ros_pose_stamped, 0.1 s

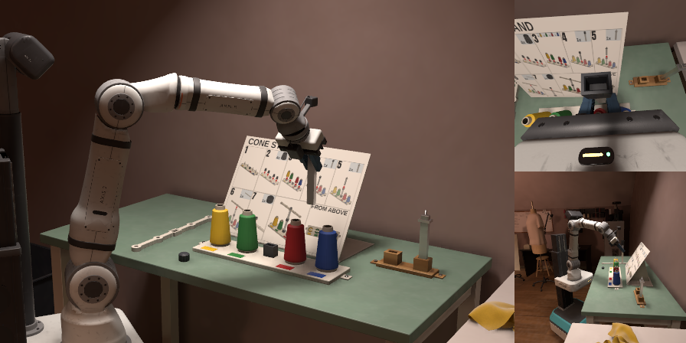R 627 12 257, 55 34 -76, 52 -85 0, 19. Base. Camera -238 -1540 655, 41 89 -23, 91 -42 1
pose: {position: {x: 0.6266, y: 0.0122, z: 0.2572}, orientation: {x: -0.902, y: -0.255, z: -0.334, w: 0.096}}
gripper: {position: 0.0192}
base: {forward: 0.0000, left: 0.0000, turn_left: 0.000}

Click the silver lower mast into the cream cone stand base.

pose: {position: {x: 0.5804, y: 0.0408, z: 0.2441}, orientation: {x: -0.903, y: -0.256, z: -0.333, w: 0.092}}
gripper: {position: 0.0001}
base: {forward: 0.0001, left: 0.0000, turn_left: 0.000}
